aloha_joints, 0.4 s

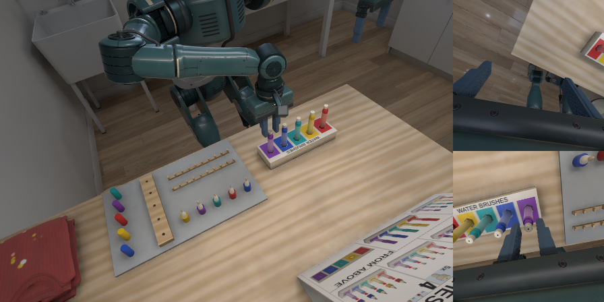R joints 106 34 -111 100 -80 76 -104, 465 -136 128, 1 -1 -100, -23 -97 1, 24. L joints 103 54 -87 98 -80 102 -135, 463 278 244, 0 0 -100, 0 -100 0, 110. Torso joints 364. Base. Camera 829 -492 640, -57 32 -75, 62 77 -14
[1.796, 0.951, -1.515, 1.709, -1.405, 1.788, -2.361, 1.00, 1.842, 0.585, -1.935, 1.743, -1.394, 1.333, -1.815, 0.22, 0.364, 0.000, 0.000, 0.000]

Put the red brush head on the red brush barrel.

[1.797, 0.952, -1.515, 1.710, -1.405, 1.788, -2.361, 1.00, 1.865, 0.589, -1.918, 1.743, -1.372, 1.360, -1.820, 0.30, 0.364, 0.000, 0.000, 0.000]
